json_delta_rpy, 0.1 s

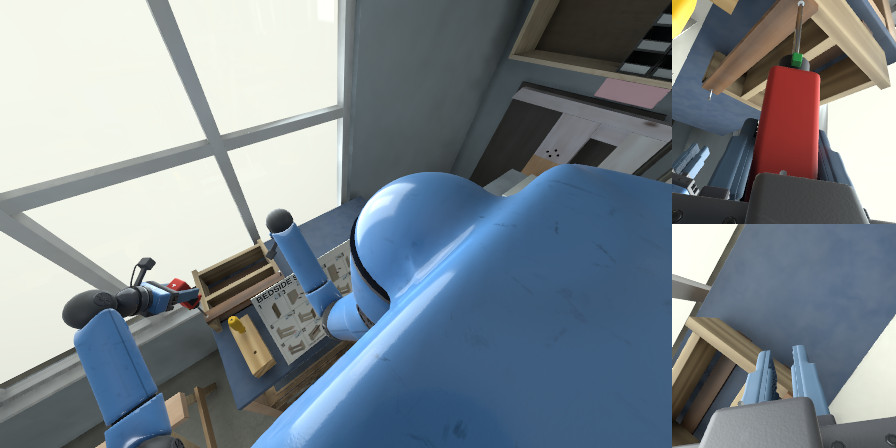R 531 -406 1086, 29 -30 -91, -90 -40 -15, 17. L 622 -66 1132, 14 -60 -79, 97 24 -1, 46. Base. Head -55 47. Camera 79 -66 1760, 39 -56 -73, -82 -57 0

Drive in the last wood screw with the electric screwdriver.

{"left": {"position": {"x": 0.1, "y": -0.1, "z": 9.4}, "grip": 0.39}}
